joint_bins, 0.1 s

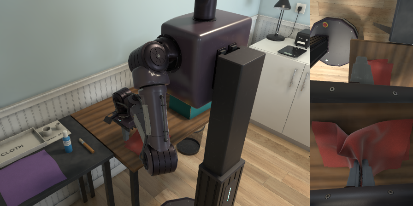R joints 7 10 -46 92 -54 -81 98, 337 9 833, 12 0 -99, -3 100 0, 4. L joints -34 17 -18 134 33 -97 -97, 258 202 931, 0 0 -100, 100 3 0, 0. Torso joints 870. Base. Camera -505 721 1720, 62 -56 -55, -67 -74 0

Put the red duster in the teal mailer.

123 128 131 143 126 118 128 12 128 128 128 128 128 128 128 1 128 128 128 128
